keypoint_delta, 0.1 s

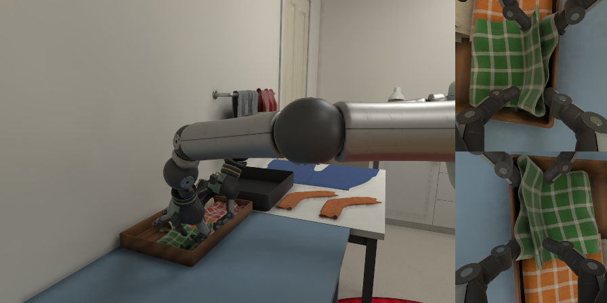R -52 378 869, -38 87 -32, -88 -22 43, 25, tips 0 -21 145, 23 103 129, 0 21 147, -23 100 132. L -100 380 791, 2 87 49, 88 22 -42, 26, tips 0 22 145, 23 -102 129, 0 -21 146, -23 -102 129. Camera 448, 0 19 98, 100 0 0

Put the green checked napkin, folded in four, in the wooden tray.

R506485496507501499499500502t500498500i500500500m500501500r500503497 L507486496506500499498499502t500501500i500500500m500500500r500500500
